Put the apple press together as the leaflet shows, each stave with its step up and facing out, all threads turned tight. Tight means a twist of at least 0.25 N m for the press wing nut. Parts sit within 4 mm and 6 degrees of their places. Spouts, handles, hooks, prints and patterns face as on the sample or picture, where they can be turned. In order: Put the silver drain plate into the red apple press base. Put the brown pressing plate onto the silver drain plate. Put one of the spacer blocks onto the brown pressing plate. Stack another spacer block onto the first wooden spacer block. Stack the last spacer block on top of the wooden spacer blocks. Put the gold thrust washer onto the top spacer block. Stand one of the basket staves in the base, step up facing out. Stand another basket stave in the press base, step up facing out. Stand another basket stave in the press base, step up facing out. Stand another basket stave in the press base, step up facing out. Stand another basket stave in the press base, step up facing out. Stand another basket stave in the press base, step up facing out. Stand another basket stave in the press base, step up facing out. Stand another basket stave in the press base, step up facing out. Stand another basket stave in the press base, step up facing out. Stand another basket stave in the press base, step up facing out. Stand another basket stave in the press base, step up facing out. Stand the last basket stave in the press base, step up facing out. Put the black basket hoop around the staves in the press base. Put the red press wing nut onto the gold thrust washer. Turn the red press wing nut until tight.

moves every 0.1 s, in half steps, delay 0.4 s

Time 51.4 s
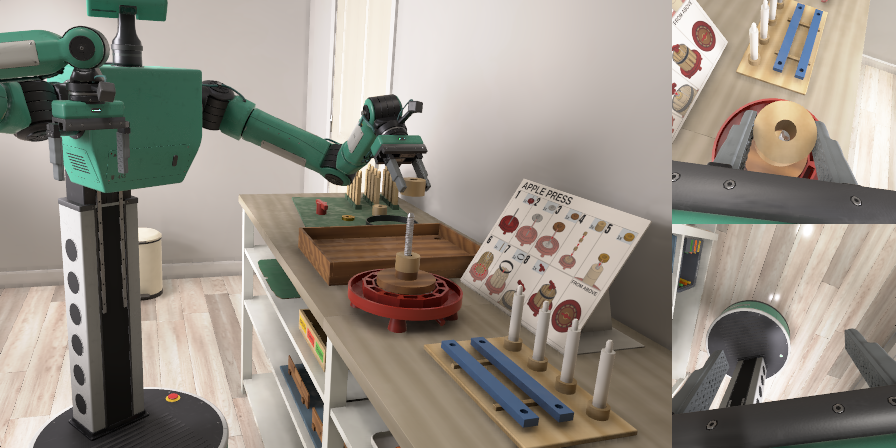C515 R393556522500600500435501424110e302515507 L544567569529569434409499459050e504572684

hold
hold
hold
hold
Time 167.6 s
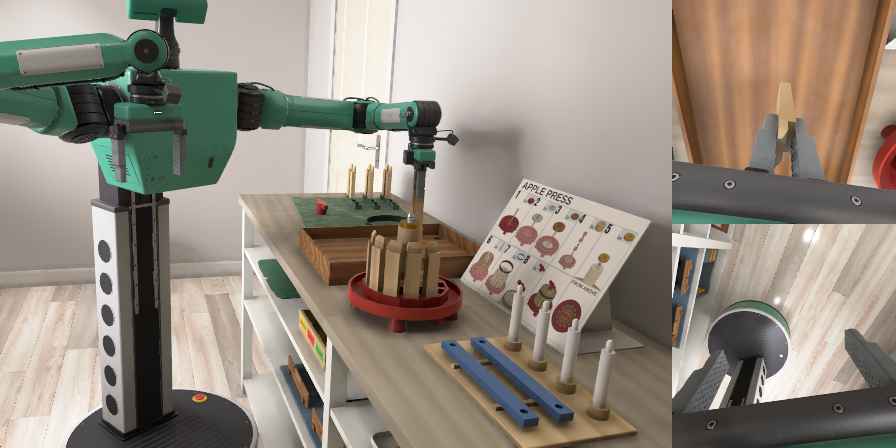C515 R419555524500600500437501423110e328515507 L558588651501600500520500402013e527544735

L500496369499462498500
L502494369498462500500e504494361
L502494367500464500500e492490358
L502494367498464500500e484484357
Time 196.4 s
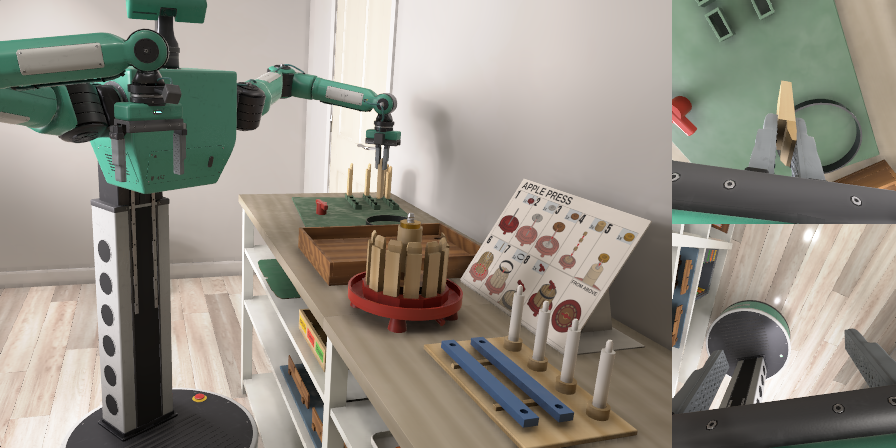C515 R419555524500600500437501423110e328515507 L541589770500600500589500453013e453521795

L510496363500542500500
L511496363500542500500
L511494365498544500500
L511494365498544500500
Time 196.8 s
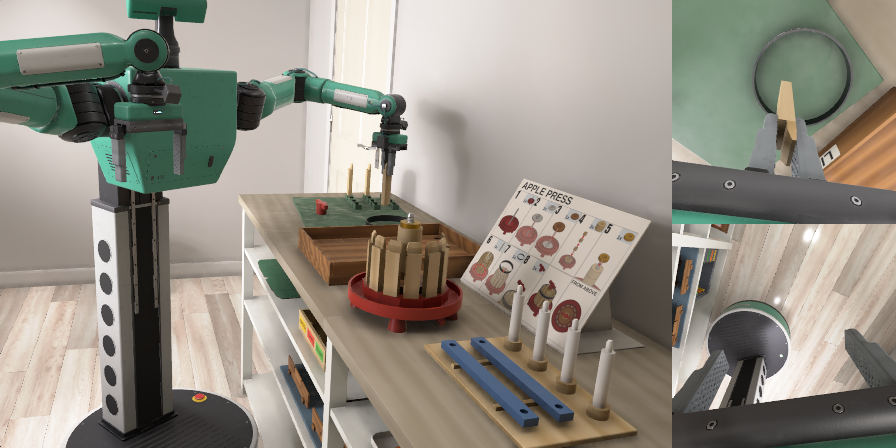C515 R419555524500600500437501423110e328515507 L544589741499600500569501428013e467524791

L511494363500542500500
L511494363500542500500
L511494363500544500500
L511494365499544498500
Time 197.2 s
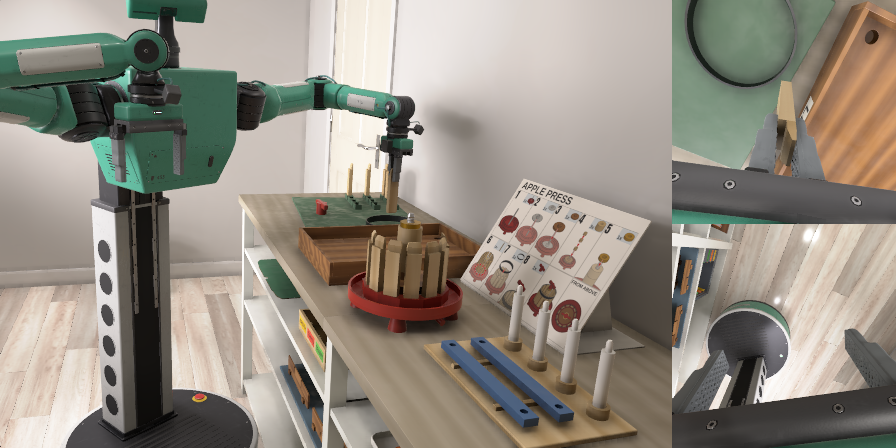C515 R419555524500600500437501423110e328515507 L547588709499600500540501408013e492531779

L511494365499544498500e582530394
L511494365500542500500e576524386
L511494365500542500500e570518377
L509496365500544500500
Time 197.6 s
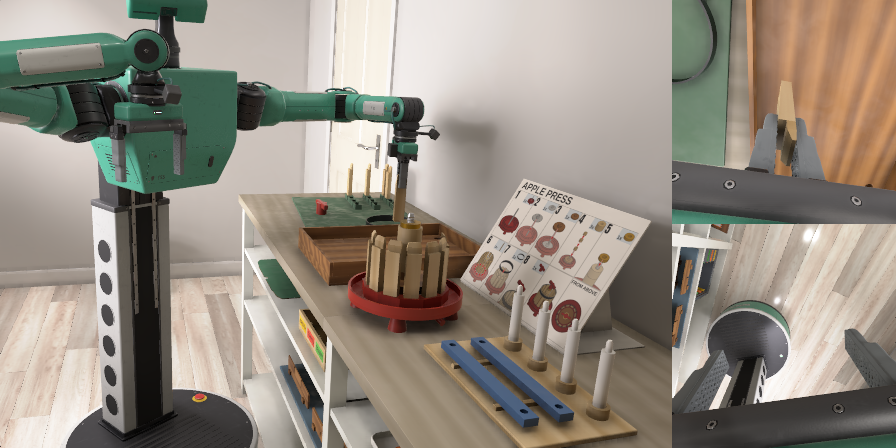C515 R419555524500600500437501423110e328515507 L550587683498600501513501401013e508538765

L511494365499544498500
L511494365499542498500
L511494365498542500500
L513494365500544500500
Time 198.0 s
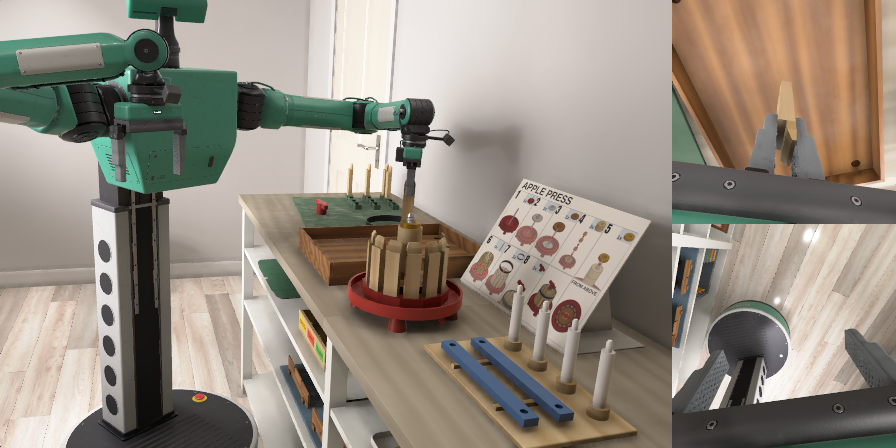C515 R419555524500600500437501423110e328515507 L552587654498600501481501402013e524543741

L513494365500544498500
L513494365499542498500
L512496369499542498500
L512496378499540498500
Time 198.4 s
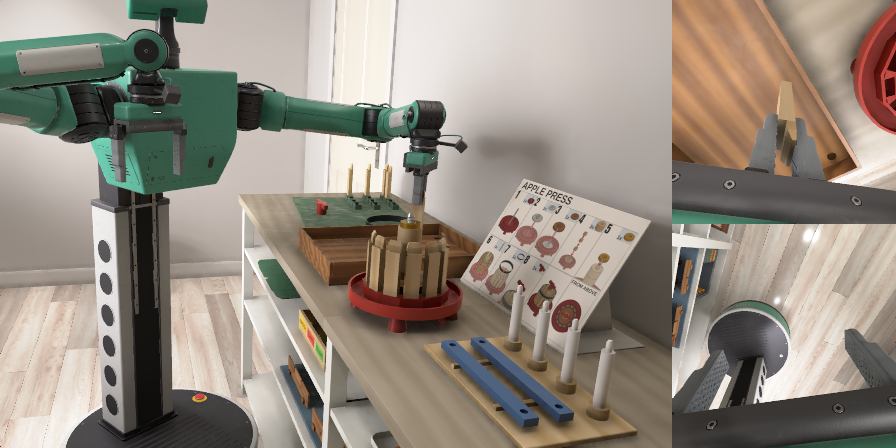C515 R419555524500600500437501423110e328515507 L555586622498600502448500415013e533545706

L511502402499532498500
L508508430498522500500
L505520462498512500500
L503526486498506500500
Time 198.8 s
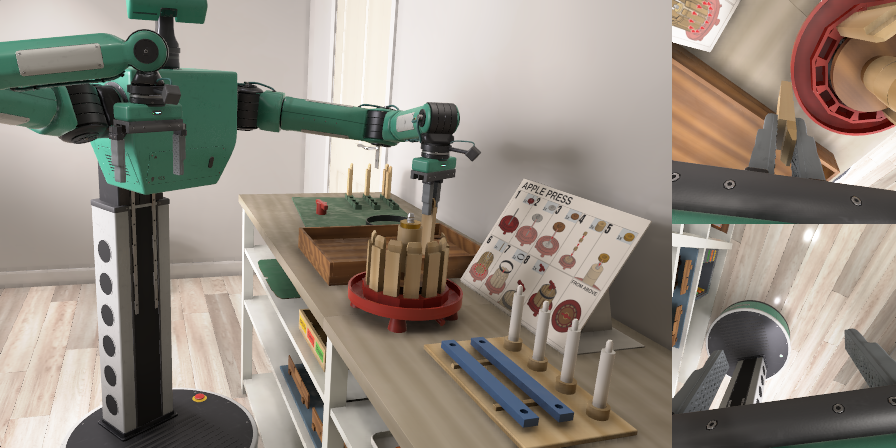C515 R419556524500600500437501423110e328515507 L558586597499600502427501432013e533544684

L504520501
L501506504
hold
hold
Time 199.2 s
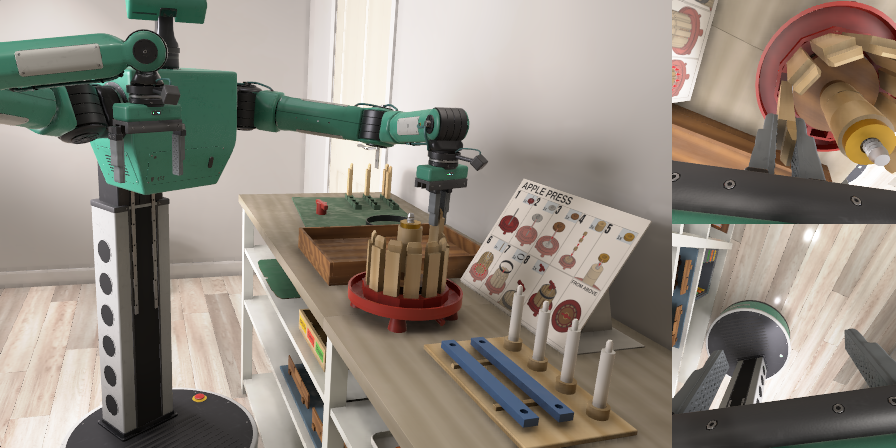C515 R419556524501600500437501423110e327515507 L559589579499600502415501447013e529543666

hold
hold
L501498504
L503498507
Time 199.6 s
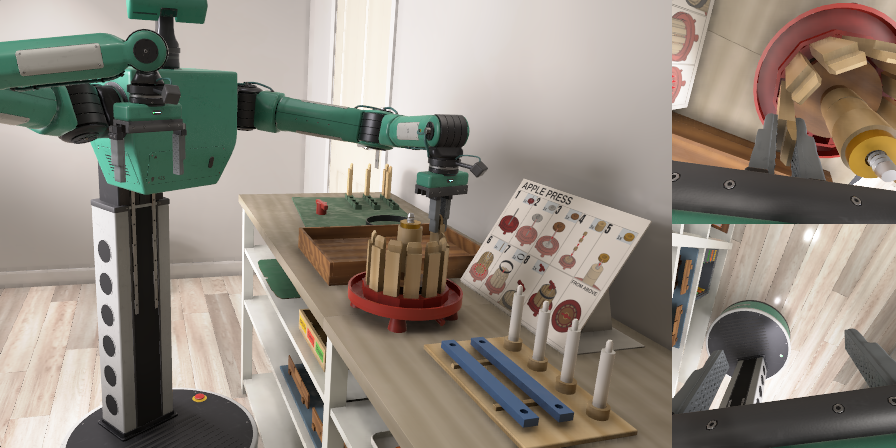C515 R419555524501600500437501423110e327515507 L559590579499600502415500447013e529544666

hold
hold
hold
L497504503500500498500
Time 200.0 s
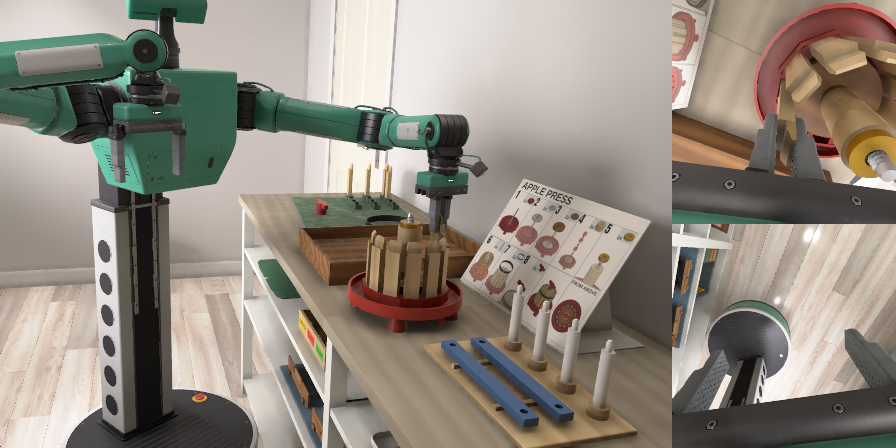C515 R419556524501600500437501423110e327515507 L560590580499600502415500447013e529544667

L495512503
L497516503
L499514504
L499516504
L500518502
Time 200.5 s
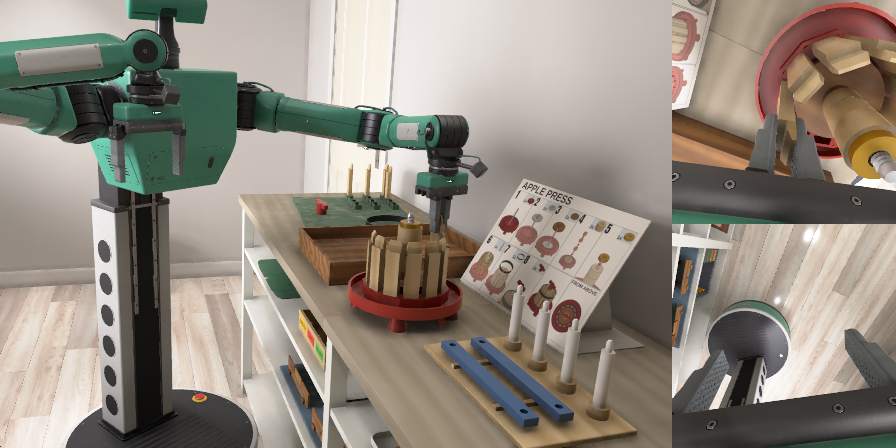C515 R419556524501600500437501423110e327515507 L559592580500600502415501447013e529544667

L500520502
L499520504
L499516504
L499510504
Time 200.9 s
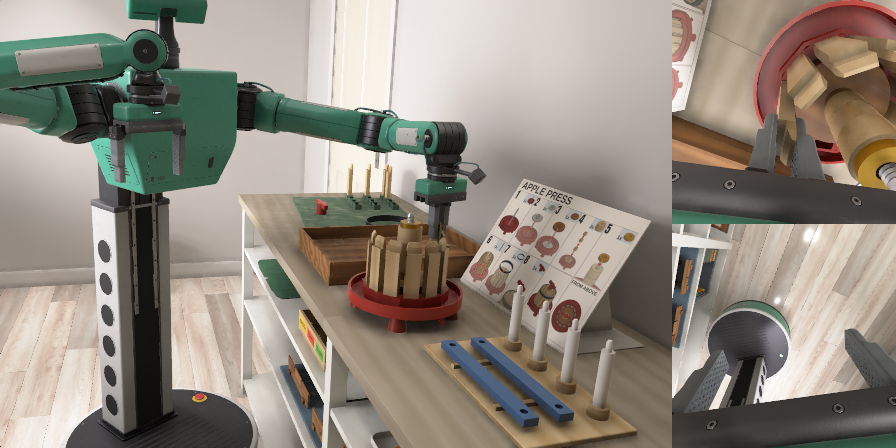C515 R419556524501600500437501423110e327515507 L559595580500600502415501447013e529546667

hold
hold
L500500502
hold
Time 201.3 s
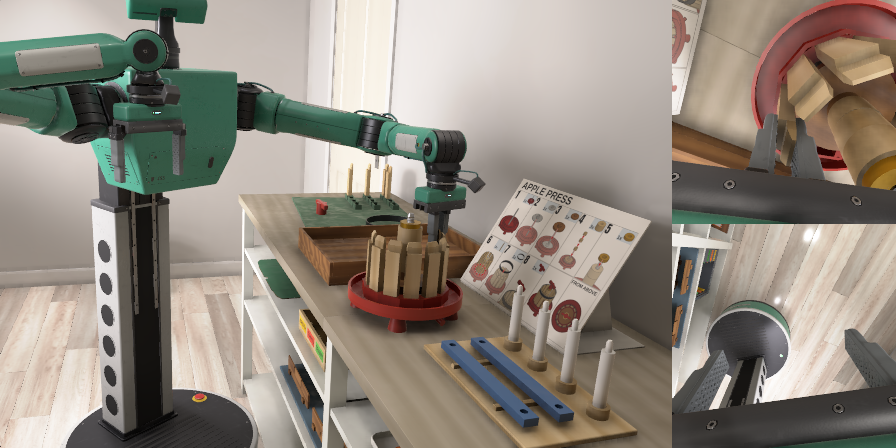C515 R419556524501600500437501423110e327515507 L559599580500600502415501447013e529548667

L500500502500500500527
hold
hold
hold
hold
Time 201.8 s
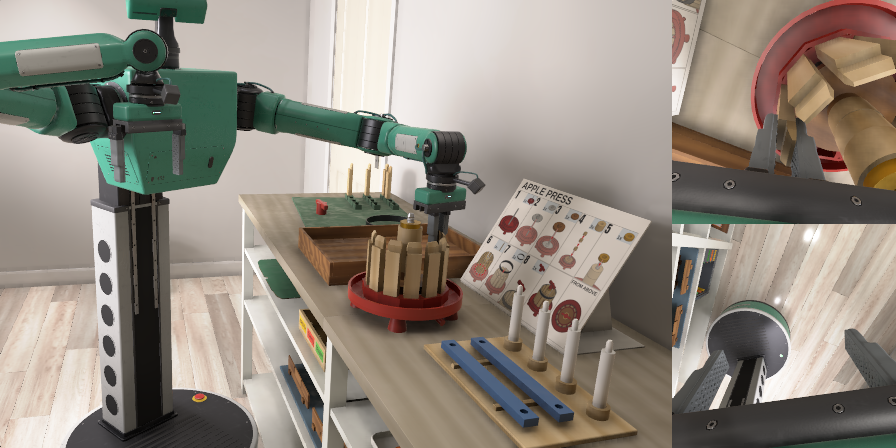C515 R419555524501600500437501423110e327515507 L559599580500600502415501447013e529548667

hold
L499484504
L499466504
L499440506
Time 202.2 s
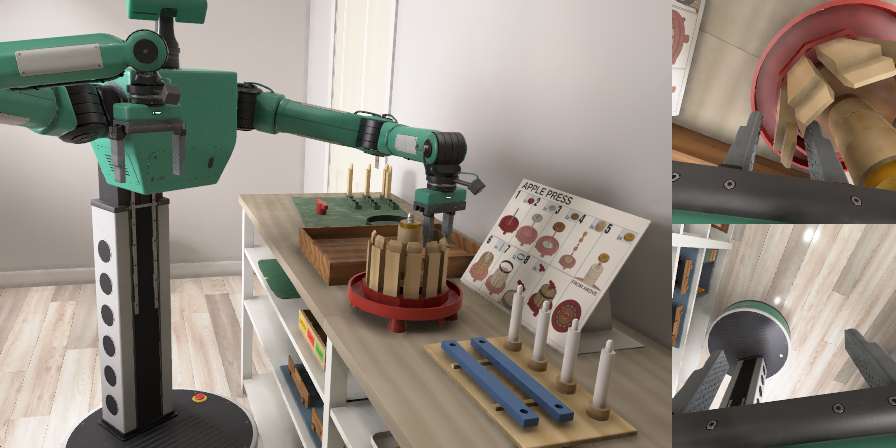C515 R419556524500600500437501423110e327515507 L559600580500600502415501447040e529548667

L497426514
L496438536
L498462563500502500500
L498486598500504500500
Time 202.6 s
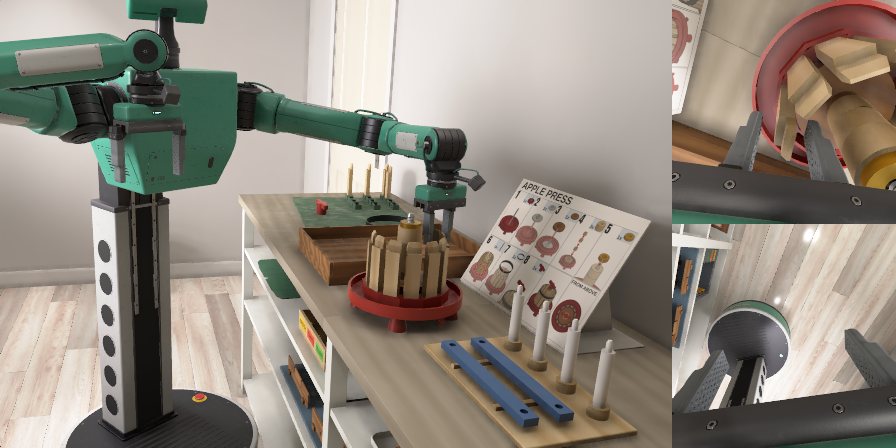C515 R419556524500600500437501423110e327515507 L559597580500600502415501447040e529547667

L498498623500506500500
L495504636500506500500
L494502638500506502500
L494502638500506502500
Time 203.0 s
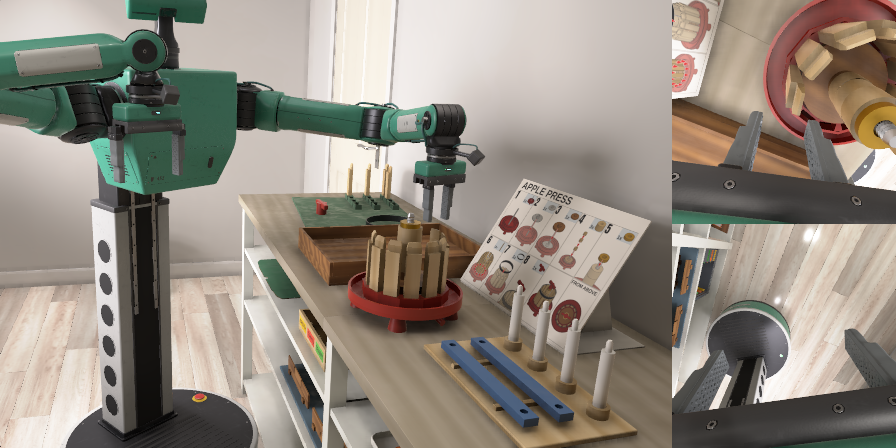C515 R418556524501600501437501423110e327515507 L559584589501600502415502448040e532542680

L494504638501506502500
L494504640502506500500
L494504640500506500500
L494502638500506500500
